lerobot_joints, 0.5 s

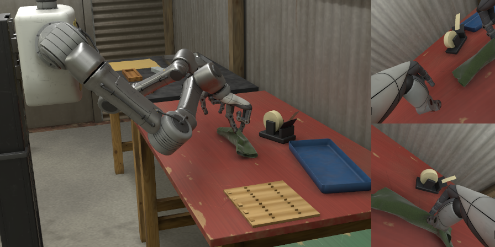R joints 42 18 -50 97 10 -91 66, 666 -34 69, 0 0 -100, 100 -9 0, 0, tips 17 40 134, 18 57 135, 7 48 68, -11 46 61. L joints 25 23 -25 110 14 -87 33, 645 203 75, 0 0 -100, -100 7 0, 24, tips 14 -22 134, 16 -79 135, 7 -47 80, -11 -44 71. Torso joints 751. Base. Camera 49 -1749 680, 23 92 -31, 97 -25 -4
{"right_j1.pos": 41.7, "right_j2.pos": 17.6, "right_j3.pos": -50.5, "right_j4.pos": 96.7, "right_j5.pos": 10.2, "right_j6.pos": -90.7, "right_j7.pos": 65.9, "right_grip.pos": 0, "right_thumb_x.pos": 16.8, "right_thumb_y.pos": 39.9, "right_thumb_z.pos": 133.9, "right_index_x.pos": 17.8, "right_index_y.pos": 56.6, "right_index_z.pos": 135.5, "right_middle_x.pos": 7.1, "right_middle_y.pos": 48.3, "right_middle_z.pos": 68.2, "right_ring_x.pos": -10.7, "right_ring_y.pos": 46.1, "right_ring_z.pos": 60.5, "left_j1.pos": 24.7, "left_j2.pos": 23.5, "left_j3.pos": -25.2, "left_j4.pos": 109.7, "left_j5.pos": 13.8, "left_j6.pos": -87.4, "left_j7.pos": 33.4, "left_grip.pos": 23, "left_thumb_x.pos": 13.9, "left_thumb_y.pos": -22.5, "left_thumb_z.pos": 134.2, "left_index_x.pos": 16.4, "left_index_y.pos": -78.9, "left_index_z.pos": 135.3, "left_middle_x.pos": 6.8, "left_middle_y.pos": -46.9, "left_middle_z.pos": 79.8, "left_ring_x.pos": -10.7, "left_ring_y.pos": -43.5, "left_ring_z.pos": 71.2, "t1.pos": 751.0, "forward.pos": 0.0, "left.pos": 0.0, "turn_left.pos": 0.0}

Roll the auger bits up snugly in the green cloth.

{"right_j1.pos": 41.2, "right_j2.pos": 17.9, "right_j3.pos": -52.1, "right_j4.pos": 93.9, "right_j5.pos": 9.7, "right_j6.pos": -87.2, "right_j7.pos": 66.9, "right_grip.pos": 0, "right_thumb_x.pos": 17.9, "right_thumb_y.pos": 49.8, "right_thumb_z.pos": 130.8, "right_index_x.pos": 19.8, "right_index_y.pos": 44.8, "right_index_z.pos": 131.0, "right_middle_x.pos": 7.1, "right_middle_y.pos": 48.3, "right_middle_z.pos": 68.1, "right_ring_x.pos": -10.6, "right_ring_y.pos": 45.6, "right_ring_z.pos": 60.4, "left_j1.pos": 24.8, "left_j2.pos": 23.5, "left_j3.pos": -25.2, "left_j4.pos": 109.6, "left_j5.pos": 13.8, "left_j6.pos": -87.4, "left_j7.pos": 33.4, "left_grip.pos": 23, "left_thumb_x.pos": 14.1, "left_thumb_y.pos": -22.2, "left_thumb_z.pos": 134.1, "left_index_x.pos": 16.5, "left_index_y.pos": -79.4, "left_index_z.pos": 135.5, "left_middle_x.pos": 6.8, "left_middle_y.pos": -47.3, "left_middle_z.pos": 80.2, "left_ring_x.pos": -10.7, "left_ring_y.pos": -43.4, "left_ring_z.pos": 71.0, "t1.pos": 750.9, "forward.pos": 0.1, "left.pos": -0.1, "turn_left.pos": 0.0}
